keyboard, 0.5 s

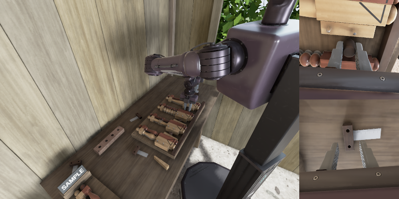R 359 684 1061, 0 100 1, 48 0 88, 38. L 231 687 809, 0 100 0, 83 0 -56, 21. Base. Camera 1546, -4 59 81, 100 6 0

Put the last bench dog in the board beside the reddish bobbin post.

L> f12 x21
